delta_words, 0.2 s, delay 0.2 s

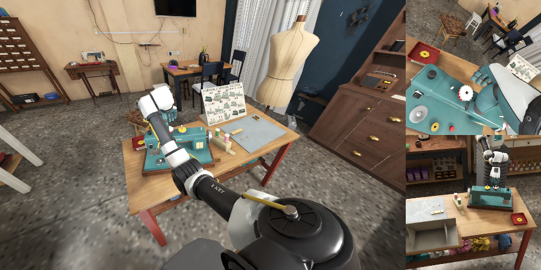R -180 423 592, 1 100 0, -17 0 98, 54, tips 14 12 124, 22 81 125, 4 81 125, -12 82 121, -28 84 109. Base. Head -39 38. Camera 682, 1 64 77, 100 -2 0

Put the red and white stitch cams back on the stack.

R right 1 down 17 near 1 open 1t500500500i500500500m500500500r500500500l500500500 B500500500
